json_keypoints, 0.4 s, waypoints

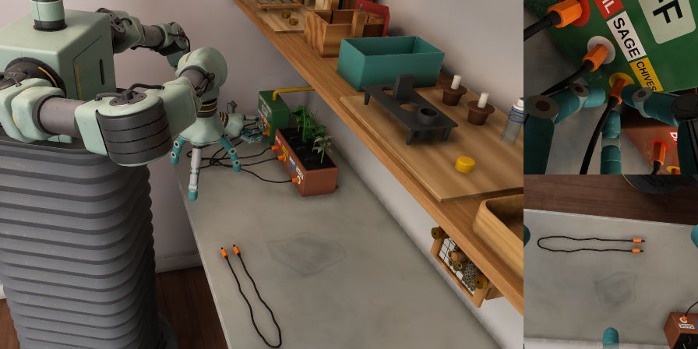R 386 -122 1150, 0 0 -100, 0 100 0, 142, tips 0 -82 147, 71 41 147, -71 41 147. L 441 629 846, 83 37 -41, 38 16 91, 17, tips 0 19 146, 13 -7 146, -14 -8 146. Base. Camera 582 -1015 1765, -6 83 -56, 99 12 7
{"right": {"points": [385.8, -121.7, 1270.4, 385.6, -202.8, 1150.4, 385.5, -40.7, 1150.4], "thumb": [0.0, -81.8, 146.7], "index": [70.7, 40.8, 146.7], "middle": [-70.7, 40.8, 146.7]}, "left": {"points": [340.7, 584.3, 894.9, 447.8, 631.9, 862.9, 433.7, 625.8, 828.7], "thumb": [0.0, 19.2, 146.3], "index": [13.3, -6.8, 145.7], "middle": [-14.0, -7.9, 146.0]}, "base": [0.0, 0.0, 0.000]}

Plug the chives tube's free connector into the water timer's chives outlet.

{"right": {"points": [385.8, -121.8, 1270.4, 385.7, -202.7, 1150.4, 385.5, -40.6, 1150.5]}, "left": {"points": [337.5, 581.7, 903.9, 446.3, 630.4, 875.8, 427.7, 622.4, 831.8], "index": [21.3, -14.8, 147.7], "middle": [-17.4, -9.8, 146.9]}, "base": [-0.1, 0.0, 0.000]}
